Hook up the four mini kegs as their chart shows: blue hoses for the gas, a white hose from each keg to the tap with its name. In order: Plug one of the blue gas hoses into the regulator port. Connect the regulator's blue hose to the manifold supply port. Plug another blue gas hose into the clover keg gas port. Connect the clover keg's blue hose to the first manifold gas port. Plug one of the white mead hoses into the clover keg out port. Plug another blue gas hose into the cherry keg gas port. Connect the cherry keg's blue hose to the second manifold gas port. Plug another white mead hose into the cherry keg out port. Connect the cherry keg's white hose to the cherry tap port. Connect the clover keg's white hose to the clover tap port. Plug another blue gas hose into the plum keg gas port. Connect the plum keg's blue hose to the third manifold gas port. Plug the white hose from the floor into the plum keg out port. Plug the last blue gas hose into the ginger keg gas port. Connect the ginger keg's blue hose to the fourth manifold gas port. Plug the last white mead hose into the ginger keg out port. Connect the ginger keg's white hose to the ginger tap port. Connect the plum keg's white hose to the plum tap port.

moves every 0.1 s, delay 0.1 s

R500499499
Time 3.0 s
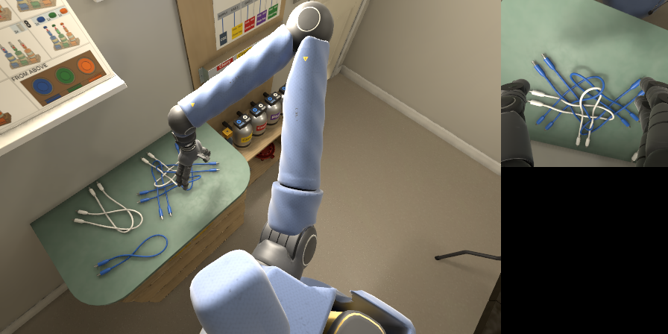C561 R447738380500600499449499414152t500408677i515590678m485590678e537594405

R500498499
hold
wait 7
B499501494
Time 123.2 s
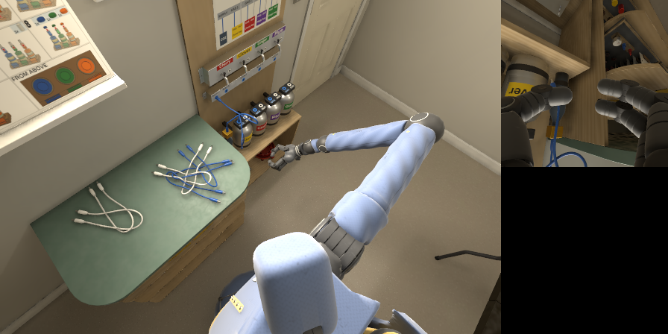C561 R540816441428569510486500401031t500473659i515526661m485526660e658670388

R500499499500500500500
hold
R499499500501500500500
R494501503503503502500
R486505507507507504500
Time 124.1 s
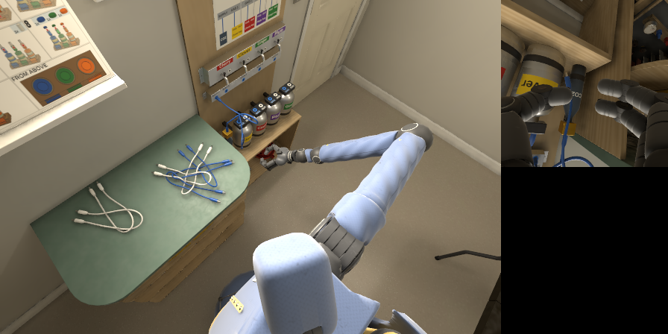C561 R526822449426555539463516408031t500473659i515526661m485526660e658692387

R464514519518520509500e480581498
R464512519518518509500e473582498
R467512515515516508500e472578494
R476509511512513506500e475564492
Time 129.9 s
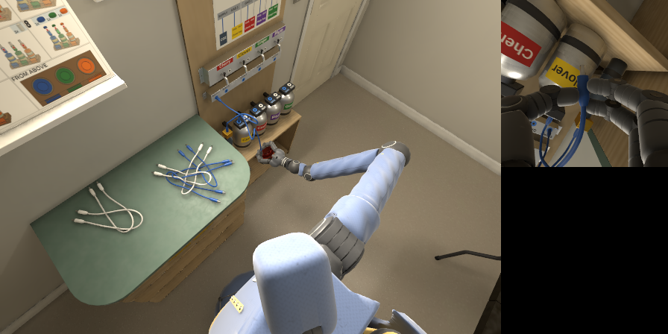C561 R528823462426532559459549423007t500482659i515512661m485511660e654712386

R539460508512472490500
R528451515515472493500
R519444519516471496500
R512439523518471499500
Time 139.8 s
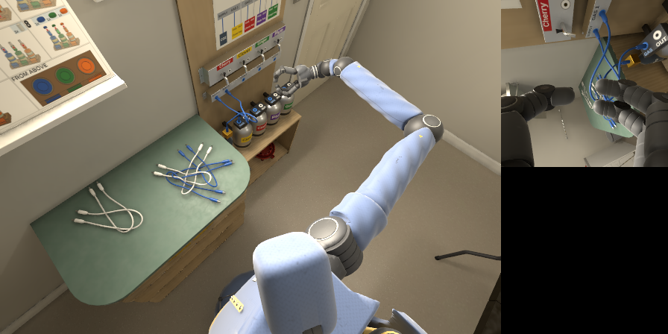C561 R537717489409540489541590485026t500475659i515523660m485524660e660670387

R509476474498503476500
R504475465497506473500
R496477458496508474500
R482486455496510482500
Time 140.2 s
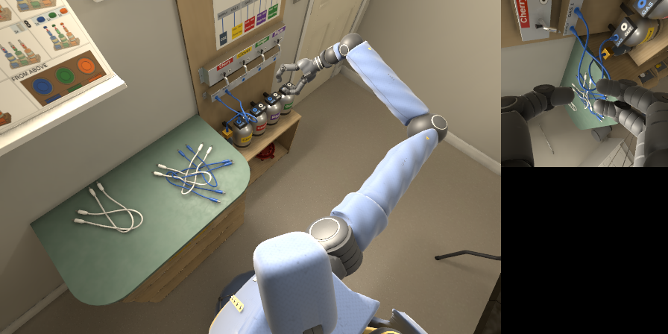C561 R541709478426567495567571478026t500475659i515524661m485524660e659669387

R466497456495512492500e507484490
R454507456495514500500e514477482
R447513456495514506500e514480481
R444514455494514509500e511486485
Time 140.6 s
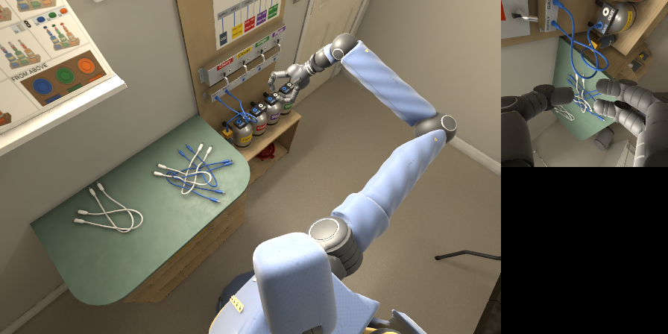C561 R530709462434575502570562464026t500475659i515524661m485524660e663663383

R444514455494513510500
R444514455494513510500
R444514457493513508500
R443514459492512505500
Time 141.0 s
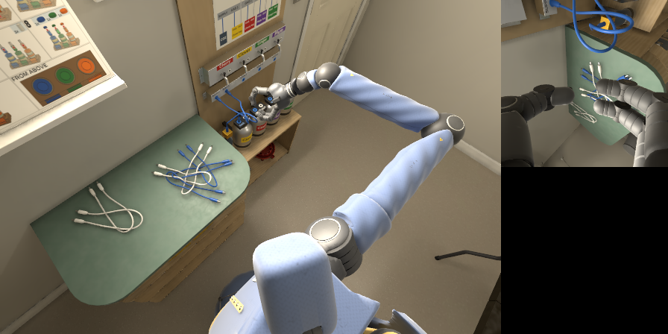C561 R505716442427568510552564444026t500475659i515524661m485524660e663663382

R444514464492511502500
R451512471493509498500
R458510477493508496500
R462508480493507495500
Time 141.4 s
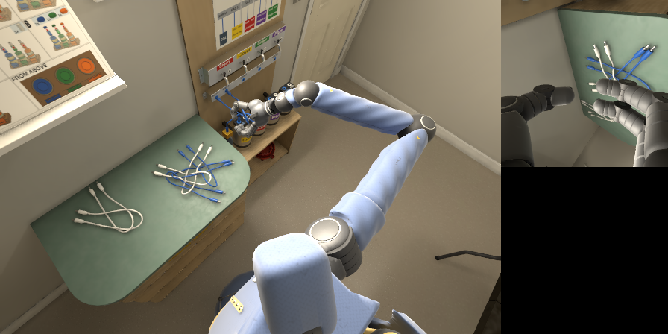C561 R486721429428568513543559431026t500475659i515524661m485524660e653678393

R462509480493506494500e444541537
R461509480493506494500e440534535
R461509480493506494500
R463509480494507493500
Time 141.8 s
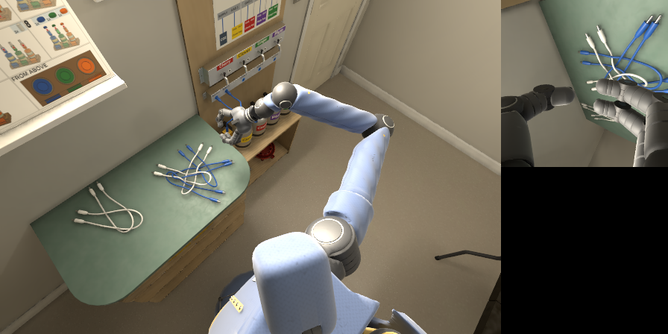C561 R471726421434574512540548422026t500475659i515524661m485524660e629696408

R465508482494507493500
R465507482494506494500
R466508483494506494500e449500518
R466508482495507494500e455482518
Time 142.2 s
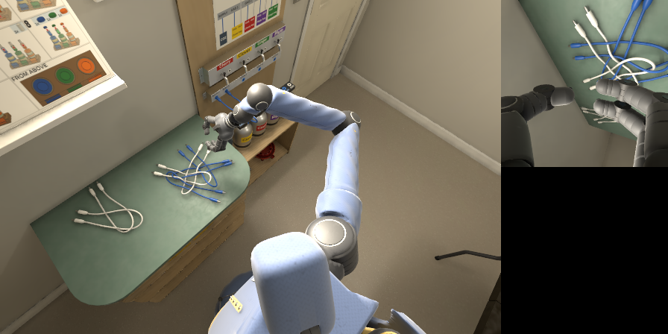C561 R455730413442581510535536414026t500475659i515524661m485524660e597704420

R467507483496507494500e458474516
R467507483496507494500e458474514
R464508482495507494500e454474512
R458511479494508493500e444472511
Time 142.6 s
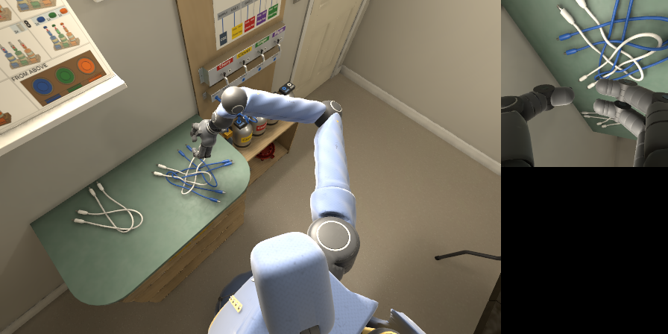C561 R441735406450586510529527408026t500475659i515524661m485524660e577692426

R453512476494510493500e437467509
R448513473493511492500e428466505
R444514471493512491500e421464500
R442513471493512490500
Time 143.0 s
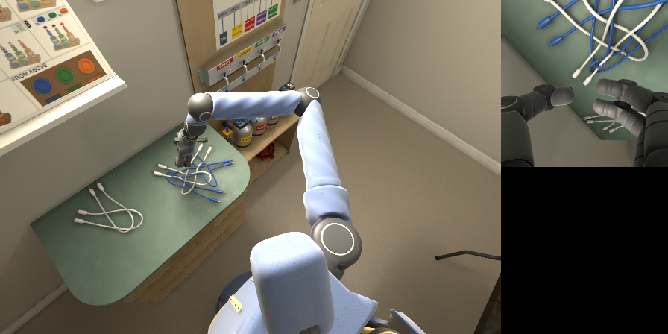C561 R421741395462592507518515403026t500475659i515524661m485524660e547678427

R444513472494512491500
R447515473495512491500e427435481
R449512475496512492500e431427476
R447511476497513491500e424446470
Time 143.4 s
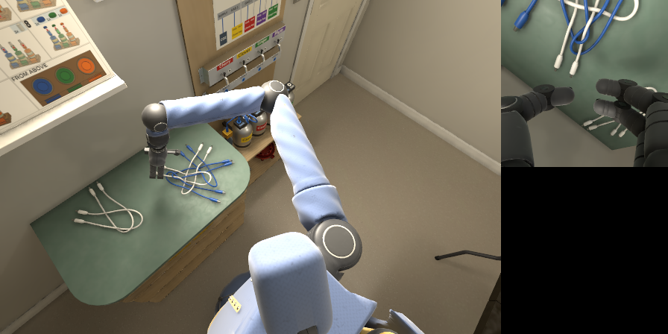C561 R401748384475597504503505400026t500475659i515524661m485524660e516660420

R444513473497512491500e421484467
R446516474496512491500e426507466
R447515476496512492500e428498460
R448513479497510493500e432493456
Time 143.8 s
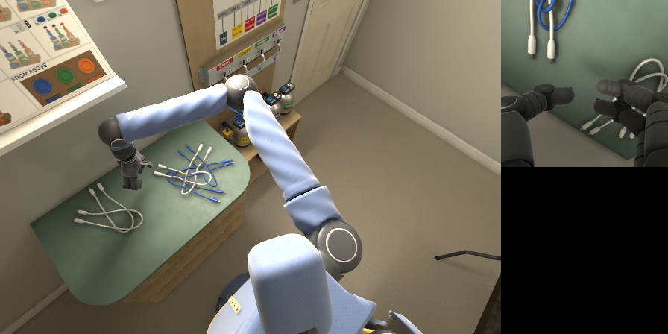C561 R378754373490600502485500401026t500475659i515524661m485524660e484655403

R447511483499509494500e435500453
R445511491499507495500e438510451
R443512498499505497500e440515448
R447510506e446507447
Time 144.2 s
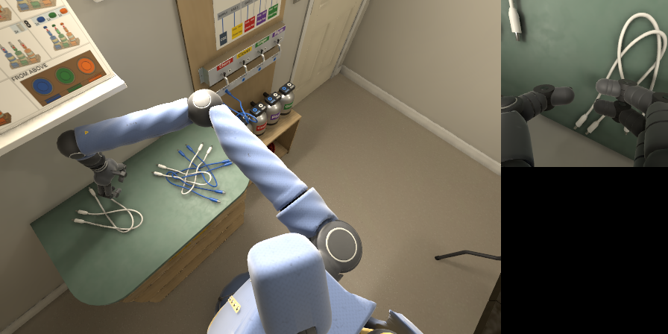C561 R356760367500600499473499404026t500475659i515524661m485524660e458657382

R451509510e452499445
R460504511e459497448
R471502508e468502457
R483500505e481503473
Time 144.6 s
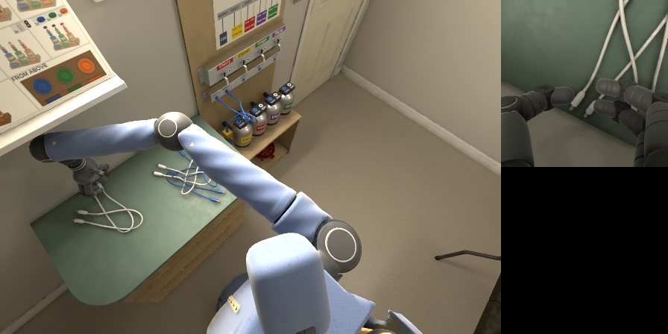C561 R336764370502600498472499404026t500475659i515524661m485524660e442656361

hold
R500499501
R502499500501500501500
hold
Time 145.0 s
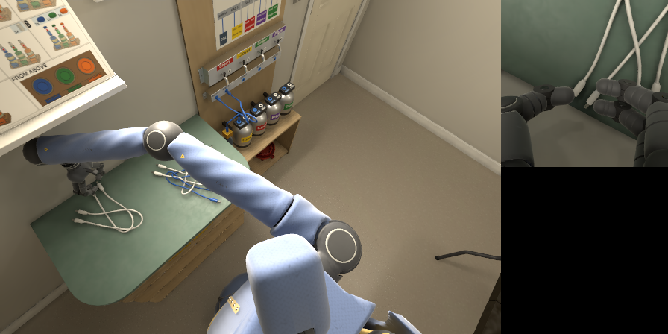C561 R333764371501600499472499404026t500475659i515524661m485524660e441655359

hold
B500505500
B500517500
B500533500
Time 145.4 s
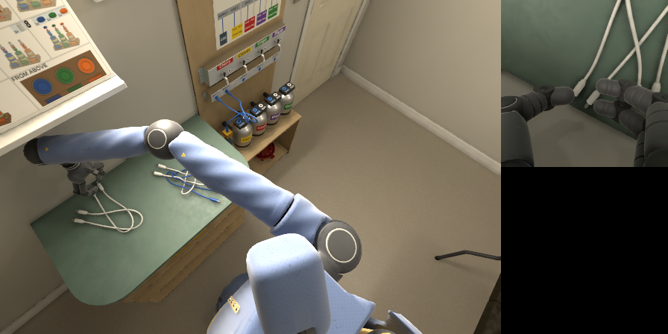C561 R333764371500600499472499404026t500475659i515524661m485524660e439655357

B499546500
B499553500
B499554500
B499549500
